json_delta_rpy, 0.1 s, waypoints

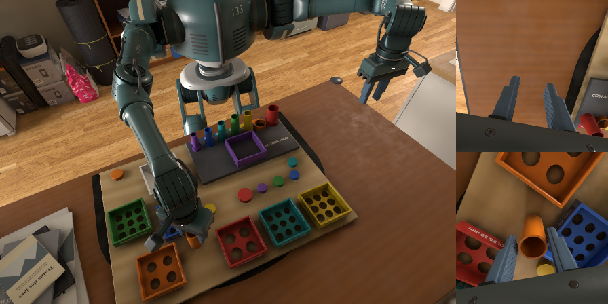R 650 -182 77, 0 0 -100, -54 -84 0, 40. L 424 369 196, 1 1 -100, 10 -100 -1, 33. Base. Camera 913 -119 683, -63 9 -77, 21 98 -5

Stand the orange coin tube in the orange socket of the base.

{"right": {"position": {"x": 0.1, "y": -0.1, "z": -0.1}, "rotation": {"roll": -0.4, "pitch": 0.0, "yaw": -0.1}, "grip": 0.00}, "left": {"position": {"x": 0.1, "y": -1.0, "z": 0.2}}, "base": {"forward": 0.7, "left": 0.3, "turn_left": 0.0}}
